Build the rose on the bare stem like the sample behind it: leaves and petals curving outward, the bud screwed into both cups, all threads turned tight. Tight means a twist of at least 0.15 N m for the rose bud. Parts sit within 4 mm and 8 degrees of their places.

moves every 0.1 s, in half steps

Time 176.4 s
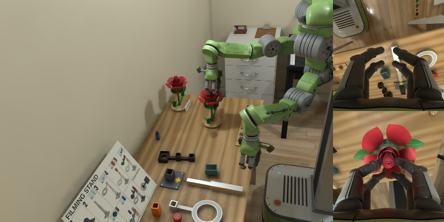C535 R537717602500600500548500588021t518482647i518519647m482509644r482489644e613664612 L557733473500600500442500418019t518517647i518483646m482483647r482517647e618689516

Rm500480489r500520489
Rt500520491i500473487m500487493r500514493
Rt500519492i500474488m500488494r500512494
Rm500489494
Rt500518492i500475489r500511494
R503498501500502500500t500518493m500490495r500511495
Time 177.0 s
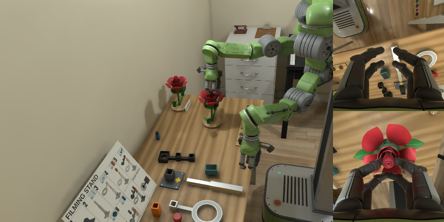C535 R537718602500600500549500587020t518483647i518518646m482505642r482494642e613664612 L557733473500600500442500418019t518517647i518483646m482483647r482517647e618689516

R502498499500514500500i500476490r500510495
R501498497500528500500
R499498496501546502500t500517493
R496498495501562502500
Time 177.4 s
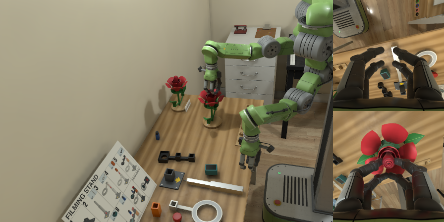C535 R536718601500600501569500572020t518483647i518518647m482505642r482494642e612665611 L557733473500600500442500418019t518517647i518483646m482483647r482517647e618689516

R496498495500568500500i500477490m500491496r500509496
R494498496500568500500
R493498498500568500500i500478491
R493498498500570500500t500516494m500492496
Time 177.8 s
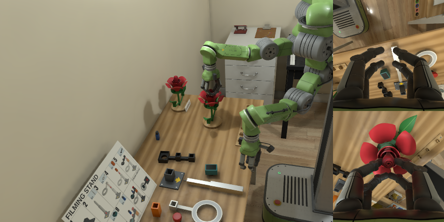C535 R534718600500600500595499530020t518483647i518518647m482505642r482494643e610667611 L557733473500600500442500418019t518517647i518483646m482483647r482517647e618689517

R494498500501570502500
R494498500501568502500
R492498502500568500500
R493498504500568500500i500480491m500493496r500508496
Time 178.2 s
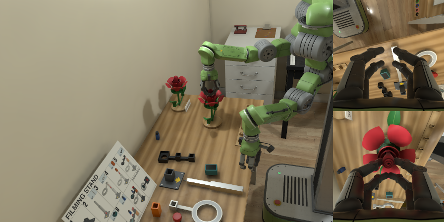C535 R532718600501600501598500480020t518482647i518518647m482505642r482494643e607669610 L557733473500600500442500418019t518517647i518483646m482483647r482517647e618689517

R493498504500568500500
R494500506500568500500t500515494i500480492m500493497r500507497
R496498508498570501500
R496498508501570502500
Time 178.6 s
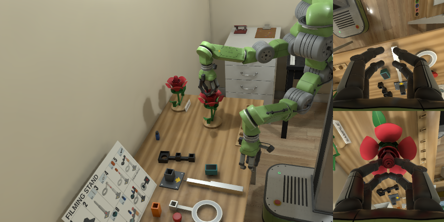C535 R530718601500600500576500435020t518482647i518518647m482505642r482494643e605671611 L557733473500600500442500418019t518517647i518483646m482483647r482517647e618689517

R497500509501568502500
R497498509500568500500
R499498511500568500500
R499498511500568500500
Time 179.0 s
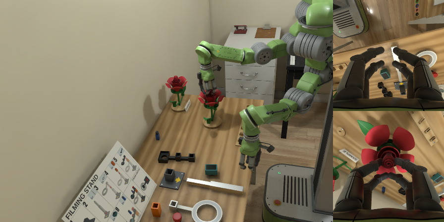C535 R529718603500600501536500407020t518482647i518518647m482505642r482494643e603673611 L557733473500600500442500418019t518517647i518483646m482483647r482517647e618689517

R501498510500570500500
R502498512500570500500
R504498511500568500500
R506498511500568500500
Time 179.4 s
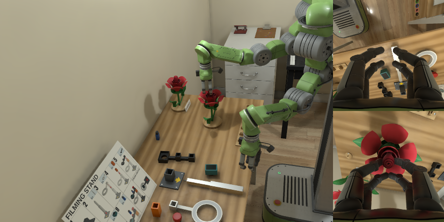C535 R528718605501600500486500401020t517482647i518518647m482505642r482494643e602675612 L557733473500600500442500418019t518517647i518483646m482483647r482517647e618689517

R506498511501568502500
R508498510499568503500
R508498510498568501500
R509500510500570500500
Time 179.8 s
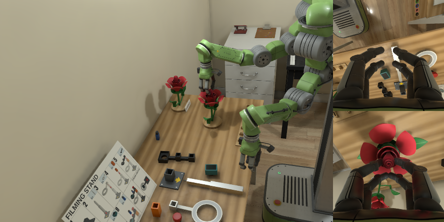C535 R529718607500600500441500420020t517483647i518518647m482505642r482494643e603678613 L557733473500600500442500418019t518517647i518483646m482483647r482517647e618689517

R509500510500570500500
R511498507500568500500
R511498507500568500500
R513500506500568500500
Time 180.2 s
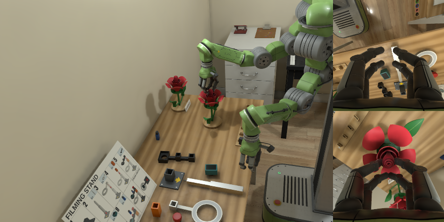C535 R531718608500600500409500458020t517483647i518518647m482505642r482494643e604681614 L557733473500600500442500418019t518517647i518483646m482483647r482517647e618689516

R512500505500556500500
R509500503500540500500t502514494i499480492
R506500500500522500500i499480492
Ri498480492
